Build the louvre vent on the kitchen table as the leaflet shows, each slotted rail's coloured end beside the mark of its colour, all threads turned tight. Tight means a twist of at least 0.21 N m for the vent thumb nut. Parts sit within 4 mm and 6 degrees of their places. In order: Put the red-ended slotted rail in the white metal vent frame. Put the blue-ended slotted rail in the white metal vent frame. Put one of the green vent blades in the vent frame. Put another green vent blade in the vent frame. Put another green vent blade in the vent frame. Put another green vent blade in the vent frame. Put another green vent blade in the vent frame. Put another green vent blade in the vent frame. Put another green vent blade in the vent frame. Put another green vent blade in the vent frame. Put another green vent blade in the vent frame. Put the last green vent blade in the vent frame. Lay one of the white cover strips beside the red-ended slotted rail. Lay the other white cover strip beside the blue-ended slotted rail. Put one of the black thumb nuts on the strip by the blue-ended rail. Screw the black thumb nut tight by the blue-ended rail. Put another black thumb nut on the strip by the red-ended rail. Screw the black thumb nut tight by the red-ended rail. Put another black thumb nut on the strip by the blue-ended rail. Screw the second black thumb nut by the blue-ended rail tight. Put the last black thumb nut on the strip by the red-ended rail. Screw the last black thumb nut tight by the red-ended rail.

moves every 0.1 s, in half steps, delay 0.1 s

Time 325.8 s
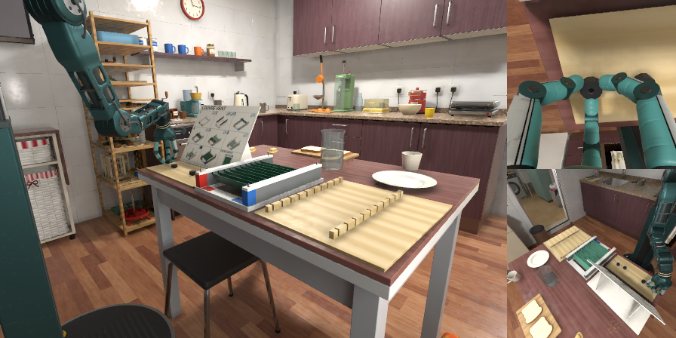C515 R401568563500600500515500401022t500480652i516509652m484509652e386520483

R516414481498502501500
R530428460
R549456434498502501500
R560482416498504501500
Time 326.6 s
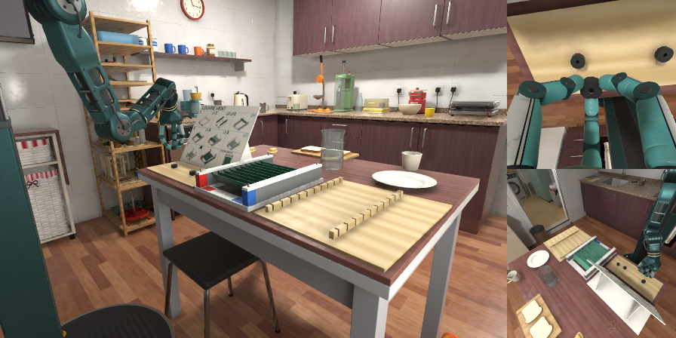C515 R417550542500600500512500401022t500481652i516509652m484509652e390522473

R568502407497508500500
R568500407497508500500
R567500409498508501500
R567500409500508500500
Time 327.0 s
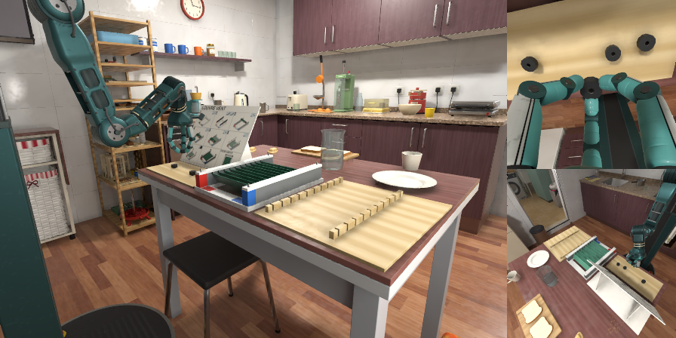C515 R431550523500600500506500400022t500481652i516509652m484509652e391524464

R568500410499510498500
R570500409497510500500
R568500407497510500500
R568500407497510500500
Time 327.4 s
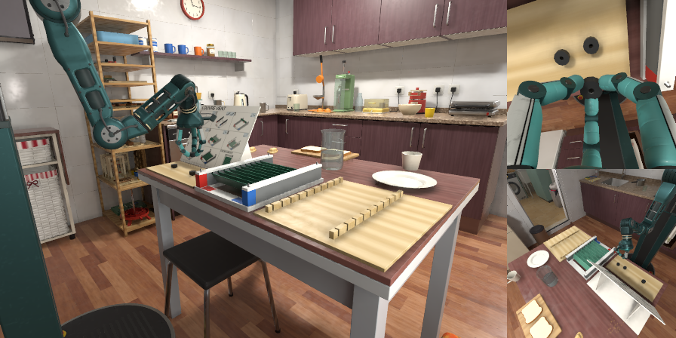C515 R443550507500600501501501400022t500481652i516509652m484509652e394524459

R567500409499508498500
R570498409500508500500
R567500409498508501500
R570500409497506500500
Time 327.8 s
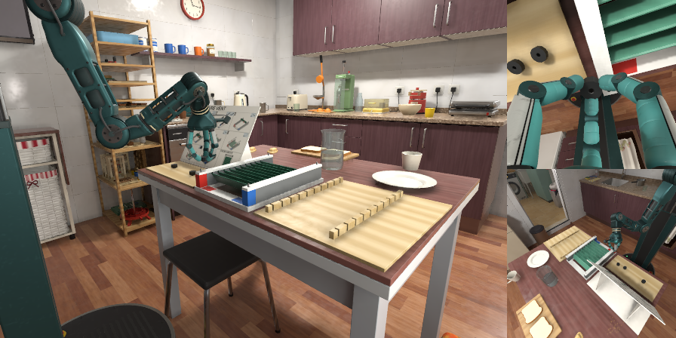C515 R459550486499600501494501400022t500481652i516509652m484509652e401523455

R568500410499504498500
R568498407
R567498409
R567500409497498500500
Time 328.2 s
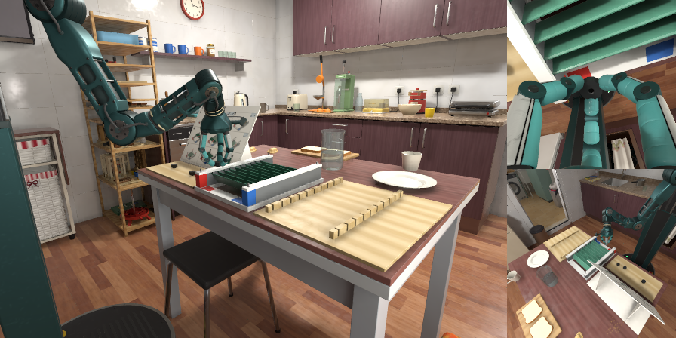C515 R473550467499600501490501400022t500481652i516509652m484509652e411519450

R567500409497496500500
R568498410499492498500
R566500414499492498500
R557504423500492500500
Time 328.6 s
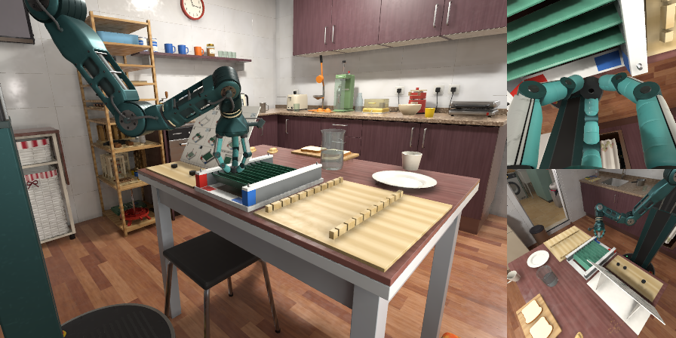C515 R487550448499600500493500400022t500481652i516509652m484509652e424512442

R538514447
R520522473499498498500
R505518494
hold
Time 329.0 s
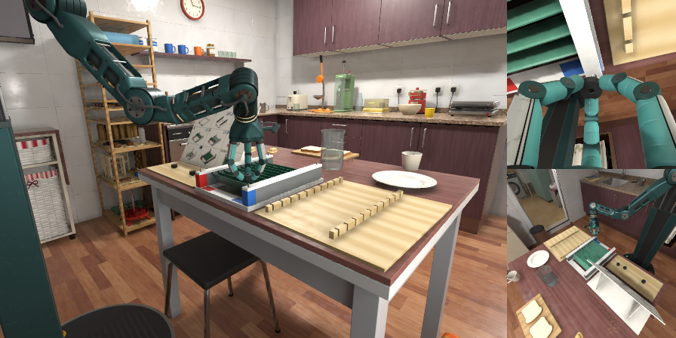C515 R496553437499600500497500400022t500481652i516509652m484509652e432505436

R498502501
hold
hold
R502502499
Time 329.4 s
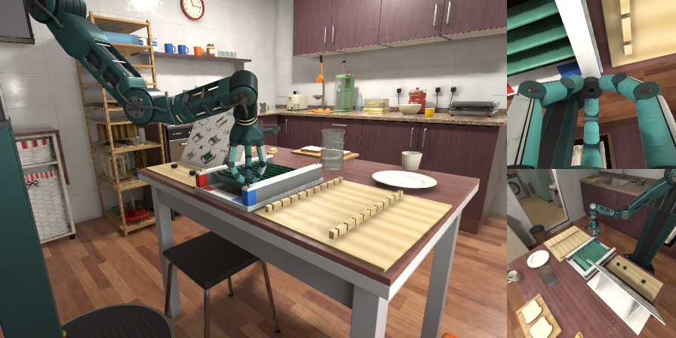C515 R496554437500600500497500400021t500481652i516509652m484509652e432505436

R500506500501500502500
R500510500
R500510500500502500500
R500506500500516500500
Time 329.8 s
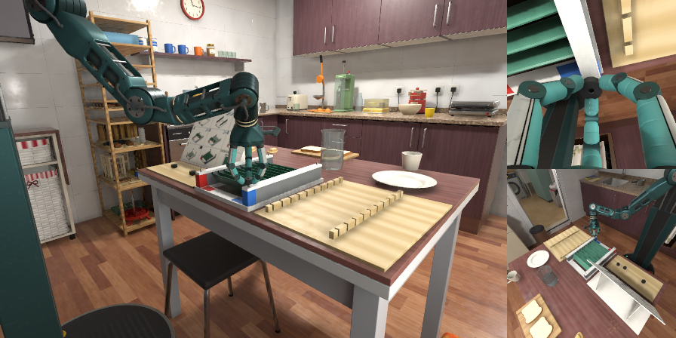C515 R496555437499600500497500400022t500481652i516509652m484509652e432505436

R500502500500532500500
R500500500500540500500
R500502500500542500500
R500502500500542500500
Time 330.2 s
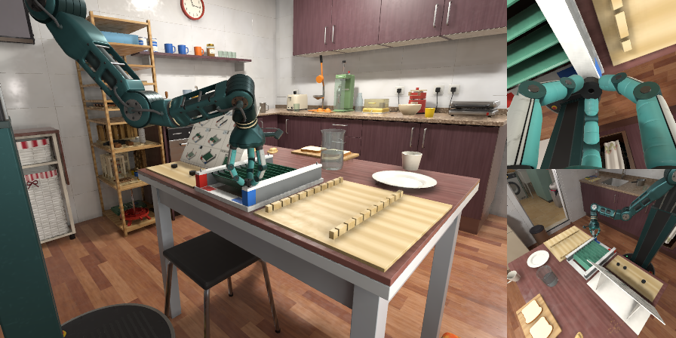C515 R496556437499600500479500402022t500480652i516509652m484509652e430507436

R500500500502538499500
R500500500500524500500
R500502500500510500500
hold
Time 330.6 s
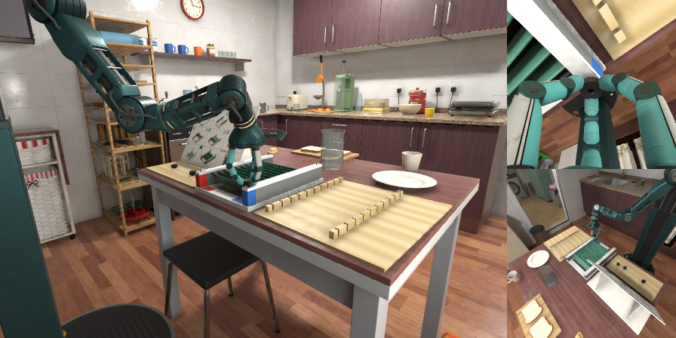C515 R496556437499600501456501410022t500480652i516509652m484509652e426510437

R500500500
Rt500509496i489493495m512492494
Rt500503499i496498498m504497498
Rt500499500i501500500m499500500
Rt500499500m499501500
Rt500498500i501501500m499501500
Rt500498500i502501500m498501500
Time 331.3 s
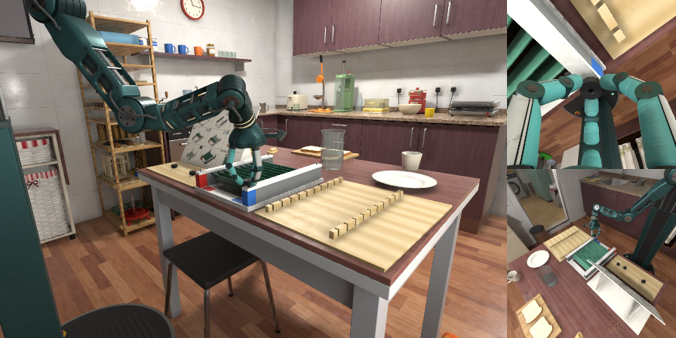C515 R496556437499600501455500411026t500478652i518511652m482511653e426510437

Rt500498500
hold
Ri502501500m498501500
Rt500499500
hold
R500500500499500498500
R498498501499494498500i499500500m501499500
R498498501499468498500t500501500m501500500
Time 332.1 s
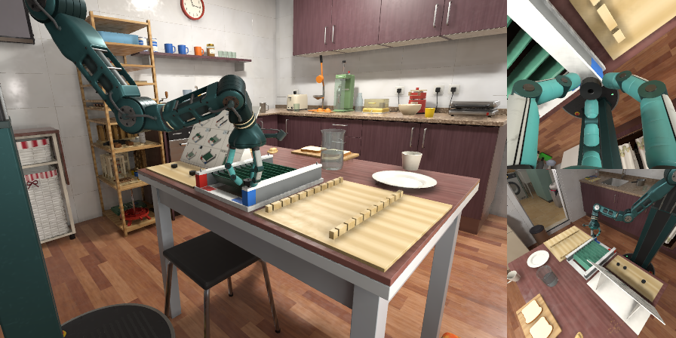C515 R496556437500600500455500411032t500476652i521512652m479512653e425510437

R500498500499438498500t500502500i498499500m503498500
R502500499500422500500t500504500i496498500m505497500
R502500499501430502500t500504500i496498500
R500500500501494502500t500504500i496498500m505497500
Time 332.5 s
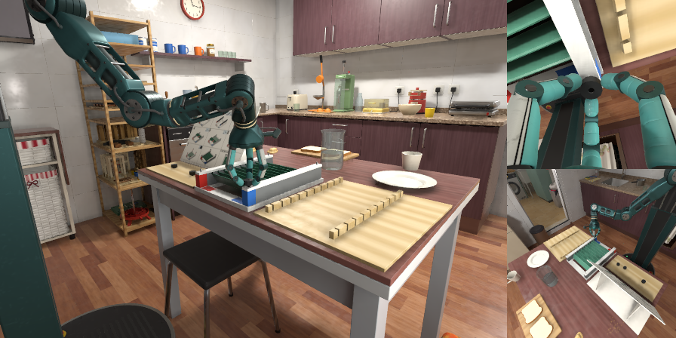C515 R496556437500600500496500400026t500478652i519511653m482510653e430507436

R500500500498566501500t500501499i498499499m503498498
R498500501498608501500t500505498i494497497m508495496
R498500501500618500500t500508496i490494494m512493493
R500500500500616497500t500510496i489494494
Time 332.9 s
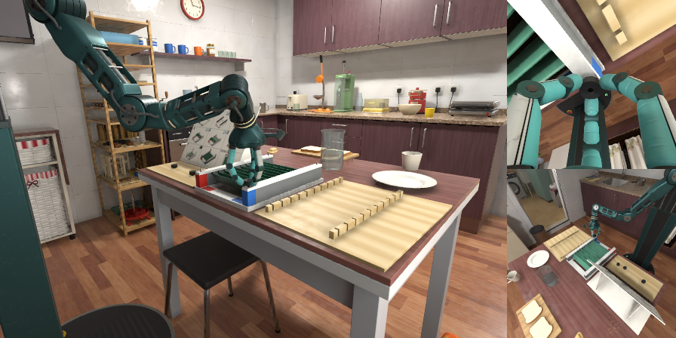C515 R496556436499600500454499411024t500479652i517510652m483510653e427509437

R500500500499616498500t500507497i492495496m509495496
R500498500499616498500t500502499i498499499m503498499
R501498502499602498500t500499500i501501500m499500500
R501500502499524498500t500498500i502501500m499501500
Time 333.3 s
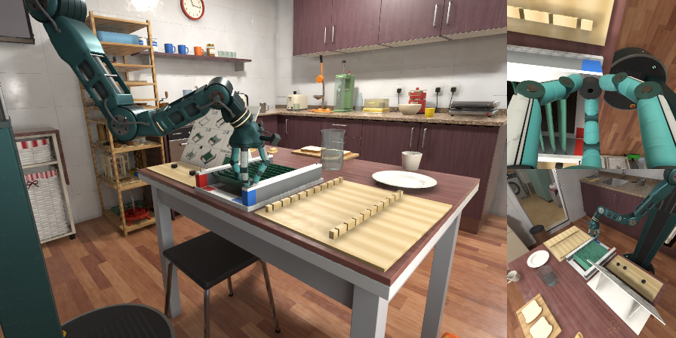C515 R496556437499600500404500473024t500479652i517510652m483510653e417516442

R500500500500442500500t500498500i502501500m498501500
R499500498500394500500t500498500
R502500499500384500500t500499500
R500500500500384500500
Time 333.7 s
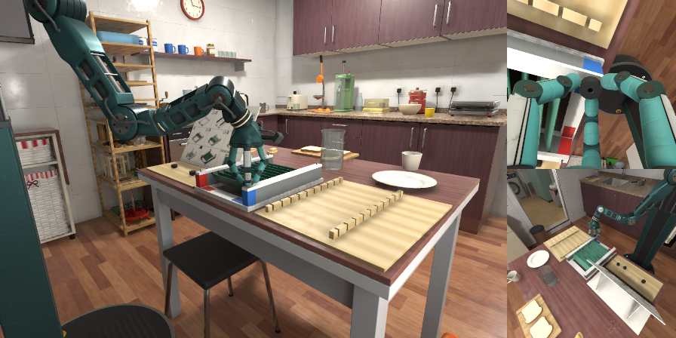C515 R496556436500600499421499439028t500476652i519511652m481511653e419515441

R501498502503384500500t500502500i498499500m503498499
R501500502503384500500t500504500i497498500m505497499
R500498500501400502500t500504500
R500498500500474500500t500504500i496498500m500500499
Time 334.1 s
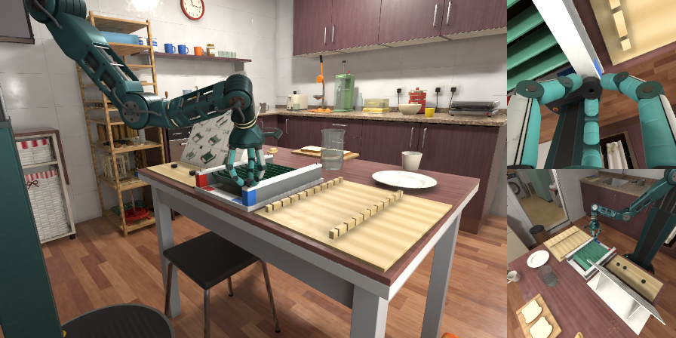C515 R496556437500600500490500401025t500478652i518511652m483510653e429508436

R500500500500558500500t500502499i497498498m503498498
R500500500500606500500t500505498i493496497m508495496
R498500501500616500500t500506497i492496496m511494495
R500500500500616500500t500507497i491495496m511494495
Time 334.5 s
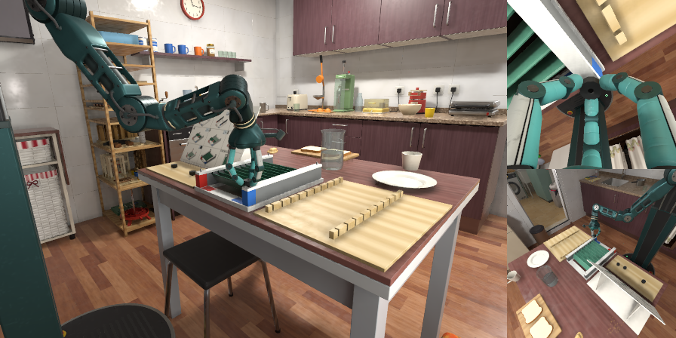C515 R496556437499600500453499412023t500479652i517510652m483510652e426510437

R500500500500614500500t500506497i493496496m508495496
R500500500499616498500t500502499i498499499m503499499
R500498500499600498500t500499500i501501500m499500500
R500498500500526497500t500498500i502501500m499501500
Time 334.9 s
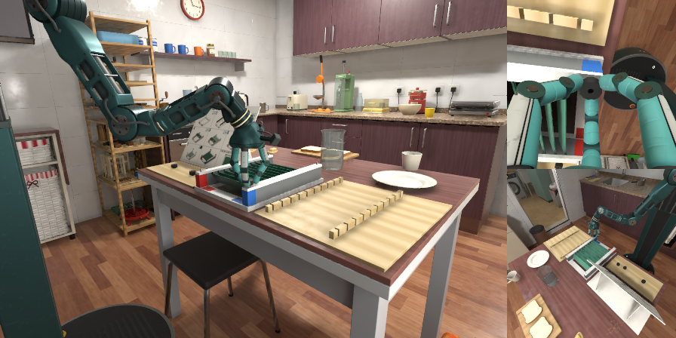C515 R496556437499600500404499473023t500479652i517510652m483510652e418516442

R500500500500442500500t500498500i502501500m498501500
R500500500500394500500t500498500
R500500500500384500500
R500500500500384500500m499501500
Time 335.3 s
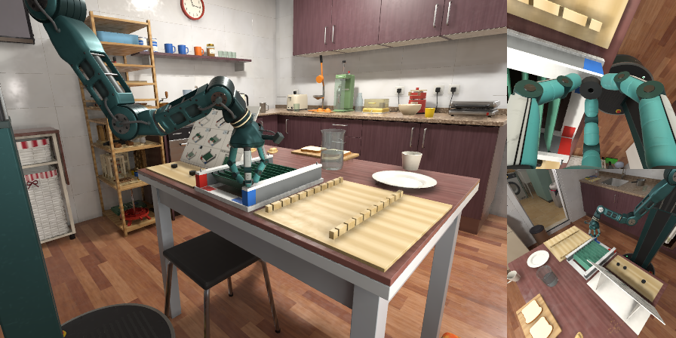C515 R496556437500600500421500439028t500477652i519511652m481511652e419515441

R500500500500384500500t500502500i498499500m502499500
R501498502503384500500t500505500i497498500m504498500
R500498500503400500500
R502498499501476502500t500502500i501500500m504497500
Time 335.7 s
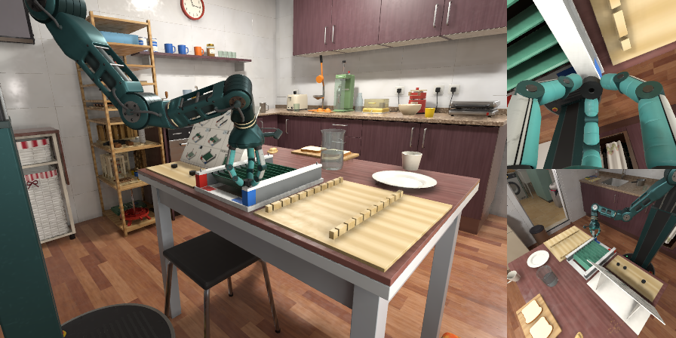C515 R496556437500600500489500401025t500479653i518511652m482510653e429508436

R500500500500558500500t500502499i496498498m504498498
R500500500500606500500t500506497i492496496m508495495
R498500501500616500500t500508497i491495496m509495495
R501500502500616500500t500508496i491495496m509495495
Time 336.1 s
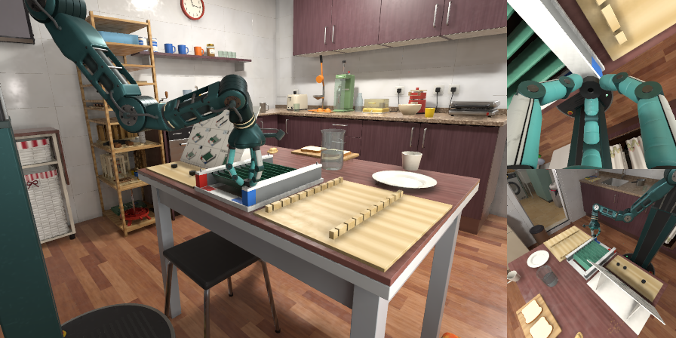C515 R496556436499600500453500412023t500479653i517510652m484509652e426510437

R501500502499616498500t500506497i493496497m507496496
R500500500499614498500t500502499i498499499m503499499
R500498500499600498500t500499500i501500500m499500500
R500498500499526498500t500498500i502501500
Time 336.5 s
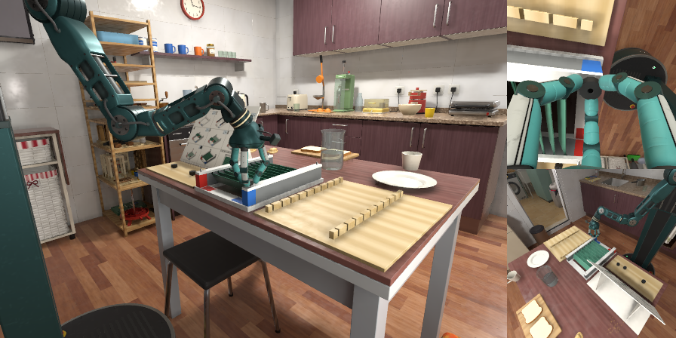C515 R496556437499600500404499473024t500479652i517510652m483510652e417516442

R500500500500442500500t500498500i502501500m499501500
R500502500501394502500t500498500
R502500499500384500500
R500500500502382499500
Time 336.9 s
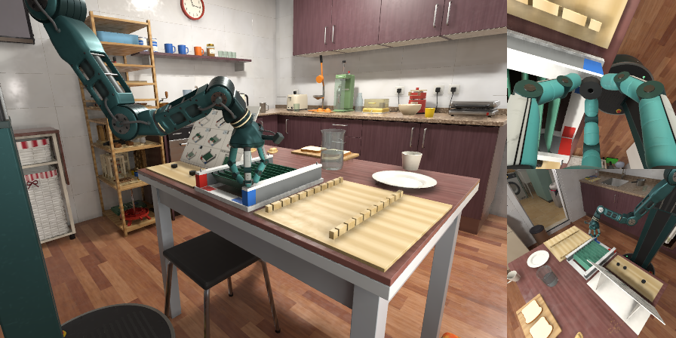C515 R496556437499600499420499440028t500476652i519511652m482511653e419515441

R500500500503384500500t500503500i499499501m503498500
R501500502501384502500t500505500i497498501m501500500
R501498502501398502500
R500498500501474502500t500499500i495497500
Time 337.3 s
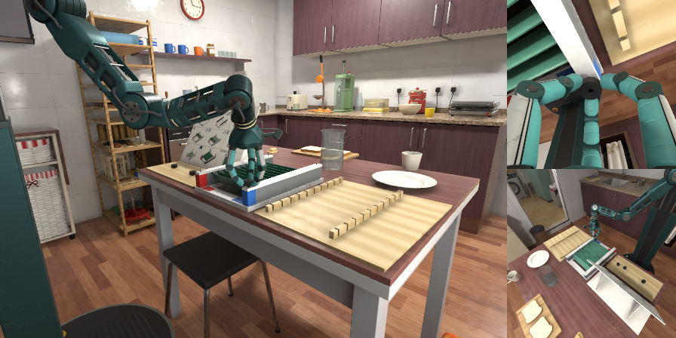C515 R496556437500600499490499401025t500479653i518510653m482510653e429508436

R499500498501558502500t500502499i496498498m506497498
R497500500500606500500t500506497i493496496m511494495
R497498502500616500500t500511496i490494494m514492493
R497498502500616500500
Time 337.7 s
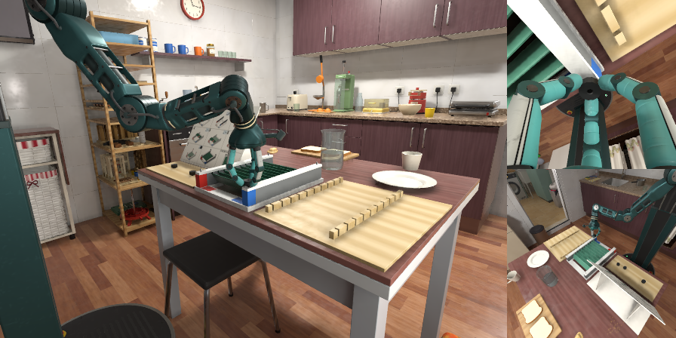C515 R496556436499600499453499411023t500479652i516509652m483510652e427509437

R500498503500616497500t500508497i492496496m509495496
R500498503499616498500t500502499i498499499m503498499
R500498503499602498500t500499500i501500500m499500500
R501498502499526498500t500498500i501501500m499501500
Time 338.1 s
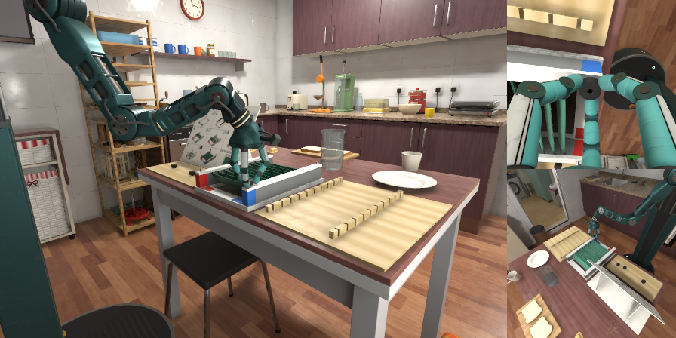C515 R496556436499600500404499472023t500479652i517510652m483510653e417516442

R501498502499444498500t500498500i502501500m498501500
R500500500500396500500t500498500m498501500
R502500499500386500500
R502500499502384499500
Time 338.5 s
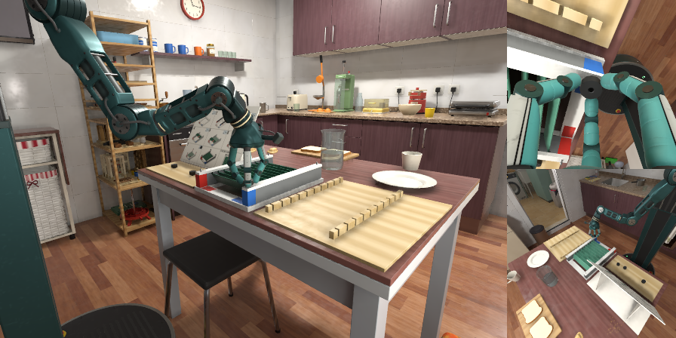C515 R495556437499600499421499439028t500476653i519511653m481511653e419515441

R502500499502386499500t500503500i497498500m503498500
R500500500500386500500t500505500i495497500m505497500
R500498500501392502500t500505500i499500500
R501498502501430502500t500501500
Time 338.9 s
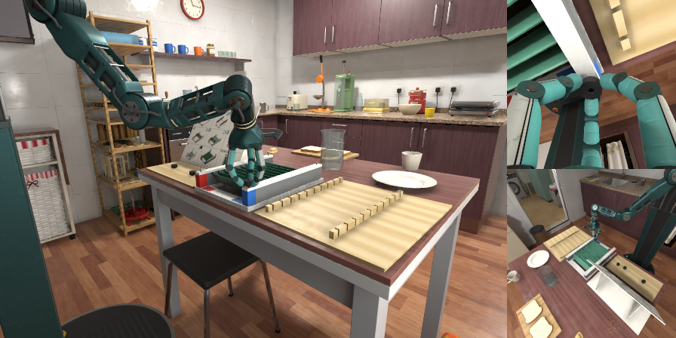C515 R496556436500600499490499401025t500478653i518510653m483510653e429508436

R501498502501472502500t500504498i494496497m505497497
Rt500507496i488493494m510495494
Rt500507497i489494495
R500498500500508500500m509495495
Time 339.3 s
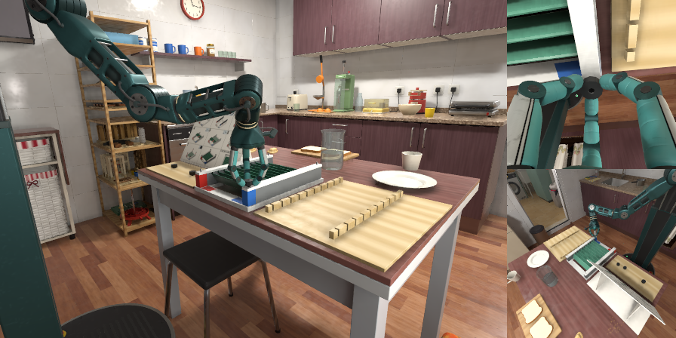C515 R496556437500600500511500401023t500480652i517510653m483510653e434503436

R500498500500546500500
R500498500499586498500
R500498500499610498500
R500498500499616498500t500507497i490494495m511494495
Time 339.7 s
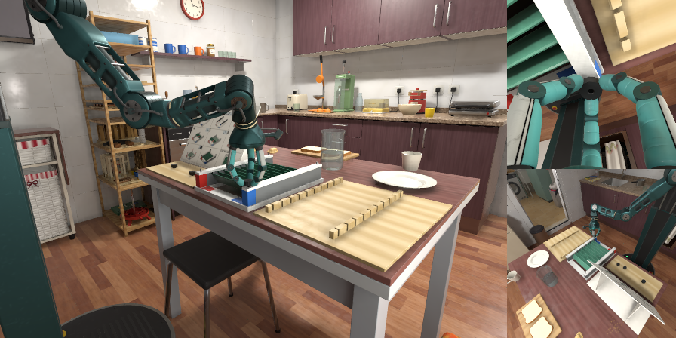C515 R496556437500600499472499404023t500480652i517510653m483510652e430507436

R500498500500616500500t500508496i488494494m512494494
R500498500500614500500t500506498i491495496m509495496
R500498500499614498500t500502500i497498499m503498499
R500498500499602498500t500499500i501500500m499500500
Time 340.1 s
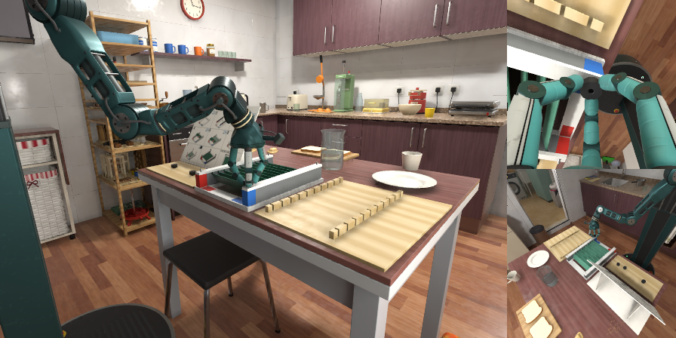C515 R496556437499600500411499454023t500480652i517510652m483510653e419515441

R498498501500526497500t500498500i501501500m499501500
R498500501500442500500t500498500i502501500m499501500
R499502498500394500500t500498500m498501500
R502502499500384500500t500498500i501501500
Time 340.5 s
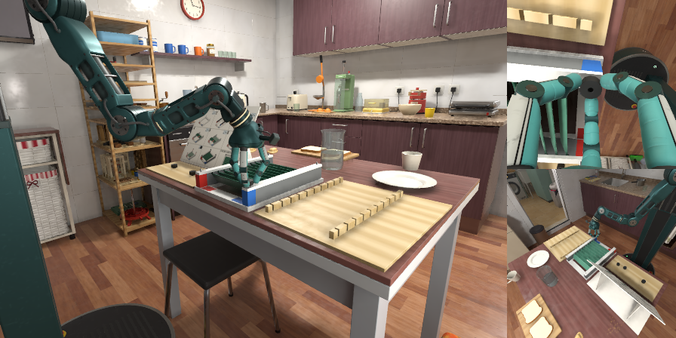C515 R496556437500600500410499456027t500477653i519511653m481511653e417516443

R500500500500384500500t500499500i501501500
R501498502501384502500t500504500i497498500m504498500
R500498500501384502500t500506500i495497500m506497500
R500500500503400500500
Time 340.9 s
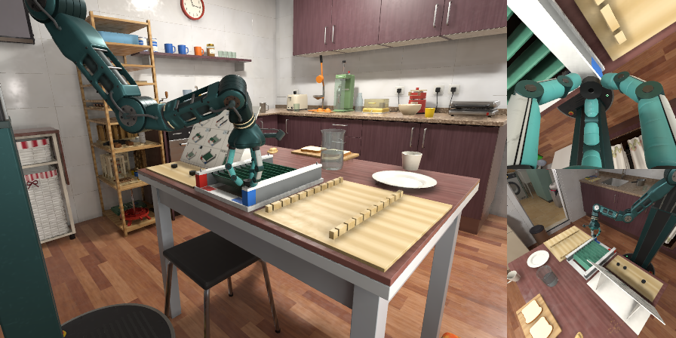C515 R496556437500600499471499404027t500478653i519511653m481511653e426510437

R500500500503476500500t500502499i497498498m503498498
R500500500500558500500t500505497i493496496m507496496
R498502501500606500500t500509496i489494494m512493494
R498500501500616500500t500510495i488493494m513493493
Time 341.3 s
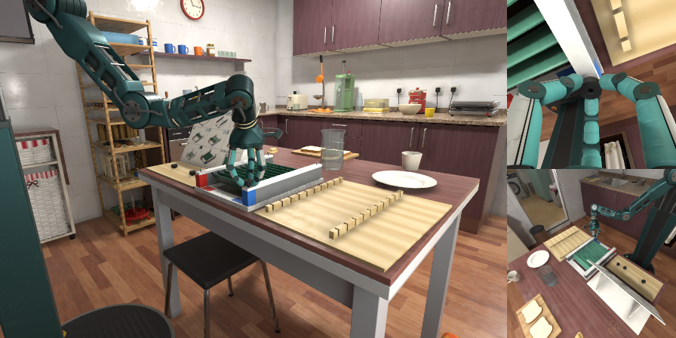C515 R496556436500600500473500404023t500479653i517510653m483510653e429507436

R500500500500616500500t500510496
R500500500499616498500t500507497i491495496m509495496
R500498500499616498500t500502499i497498499m503498499
R500498500499602498500t500499500i501500500m499500500
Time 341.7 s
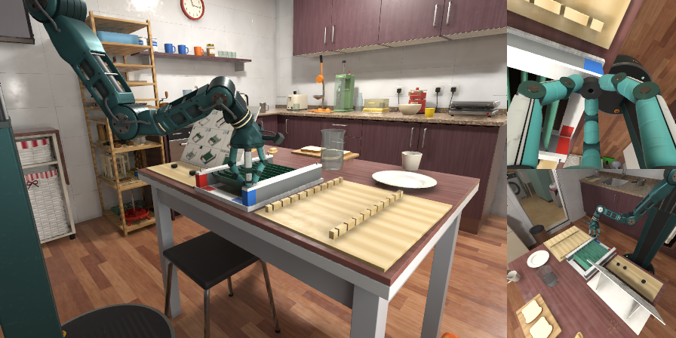C515 R496556437499600500411500454022t500480652i516510653m483510653e419515441

R500500500499526498500t500499500i502501500
R500500500500442500500t500498500i502501500m499501500
R500500500500394500500t500497500i502501500m498501500
R500500500500384500500i502501500
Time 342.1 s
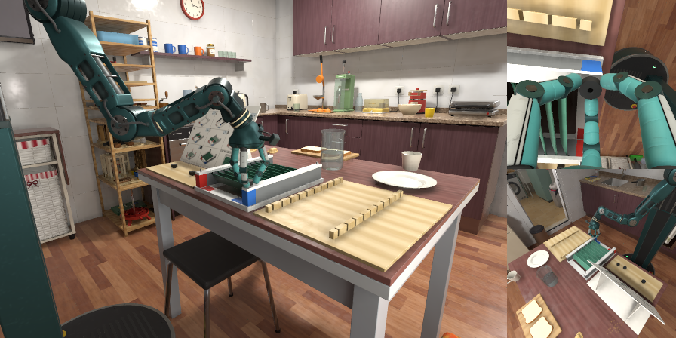C515 R496556437499600500410499457027t500477653i519511653m482511653e417516442

R500500500500384500500t500499500m497502500
R503498500501386502500t500503500i496498499m504498499
R503498500503384500500t500505500i495497499m506497499
R500498500503398500500t500505500i495497500
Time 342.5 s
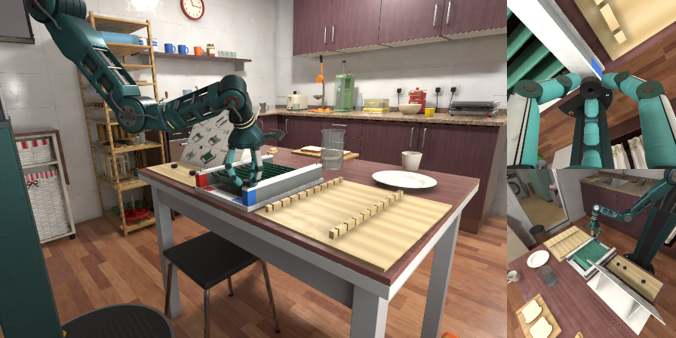C515 R496556437500600499470499405027t500477653i519511653m481511653e426510437

R500500500502474499500t500501500i499500500m501499500
R500500500500558500500t500504498i495497497m505497497
R498500501500606500500t500507496i491495494m510494494
R498500501500616500500t500509496i489493494m512493494
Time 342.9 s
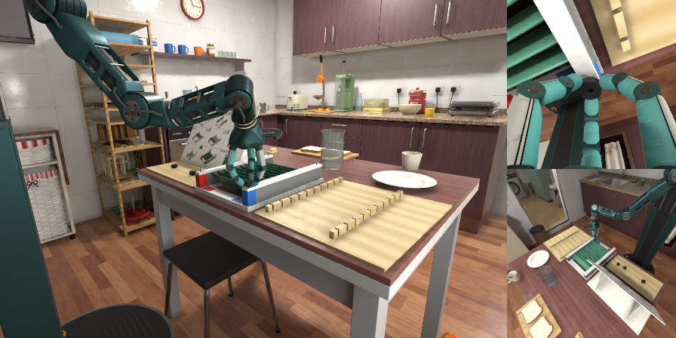C515 R496556436500600500472500404024t500479653i517510652m483510653e429507436

R501500502500616500500t500510496m512493494
R501498502500616500500t500507497i492495496m508495496
R500498500499616498500t500502499i497499499m503498499
R500498500499602498500t500499500i501500500m499500500
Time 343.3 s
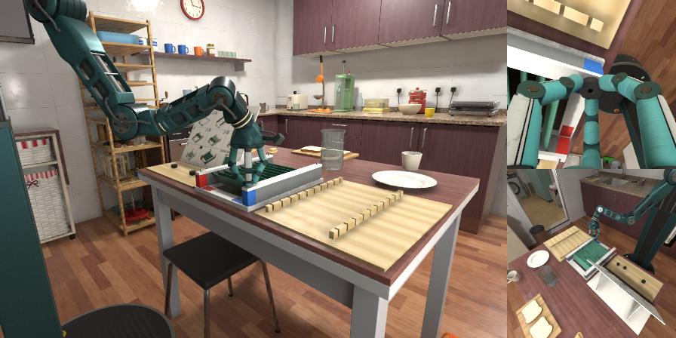C515 R496556437499600500411499454022t500479652i516509652m484509652e419515441

R501498502499526498500t500498500i502501500m499501500
R501498502499442498500t500498500i502501500m499501500
R500500500500394500500
R502500499500384500500
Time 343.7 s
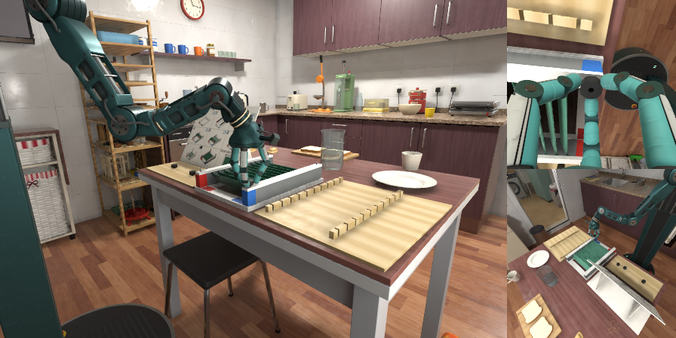C515 R496556437500600499410499457027t500477652i519511652m482511653e417516443

R502500499502384499500
R500500500503384500500t500503500i498499500m503498500
R500500500501384502500t500505500i496498500m501499499
R500498500501400502500
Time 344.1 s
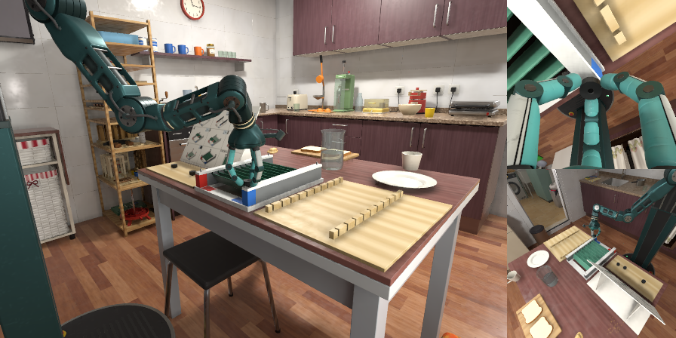C515 R496556437500600499470500404026t500478652i518511652m482510653e426510437

R500498500501476502500t500501500i499500500m502499499
R498500501501558502500t500503498i496498498m507496497
R497500500500604500500t500507496i492496495m512493495
R498500501500614500500t500509496i490495495m513493495
